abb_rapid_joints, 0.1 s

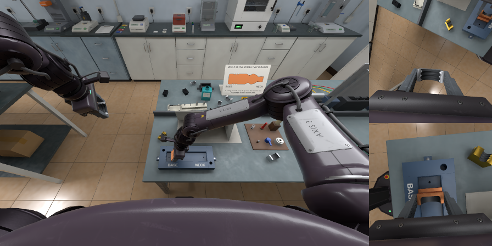R joints 88 11 -123 97 -40 -4 -97, 395 55 69, 0 29 -96, 100 0 0, 56. L joints 144 69 -125 124 -84 6 -108, 455 315 374, 34 5 -94, -88 -34 -34, 55. Torso joints 818. Base. Head 0 53. Camera 130 3 720, 59 0 -80, 0 -100 0
T_ROB_R: MoveAbsJ [88.5,11.2,-123.3,97.0,-39.8,-4.0,-96.9], vmax, fine, tool0;
T_ROB_R: g_MoveTo 55.8;
T_ROB_L: MoveAbsJ [143.7,69.2,-124.5,124.1,-83.7,5.8,-108.3], vmax, fine, tool0;
T_ROB_L: g_MoveTo 55.2;
Set_torso [817.6];
Set_base [0.0,0.0,0.0];
Set_head [-0.1,53.3];

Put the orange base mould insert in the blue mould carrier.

T_ROB_R: MoveAbsJ [87.4,10.9,-123.8,95.9,-39.0,-4.3,-97.7], vmax, fine, tool0;
T_ROB_R: g_MoveTo 45.8;
T_ROB_L: MoveAbsJ [143.8,69.3,-124.5,124.2,-83.7,5.7,-108.3], vmax, fine, tool0;
T_ROB_L: g_MoveTo 45.7;
Set_base [0.0,-0.1,0.0];
Set_head [-0.2,53.3];
